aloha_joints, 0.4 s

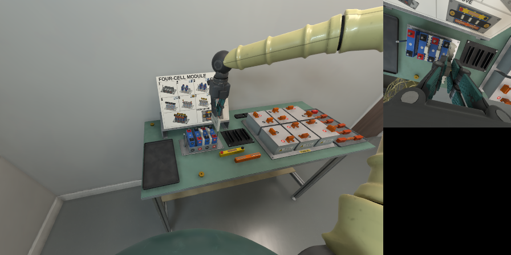R joints 140 39 40 108 -58 -69 42, 701 -233 230, 0 -1 -100, 6 -100 1, 12. Torso joints 620. Base. Camera 134 -14 628, 75 -12 -65, -16 -99 0
[2.435, 0.689, 0.696, 1.885, -1.009, -1.212, 0.736, 0.10, 0.620, 0.000, 0.000, 0.000]

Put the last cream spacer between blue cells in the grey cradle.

[2.397, 0.548, 0.771, 1.889, -0.956, -1.163, 0.857, 0.00, 0.620, 0.000, 0.000, 0.000]
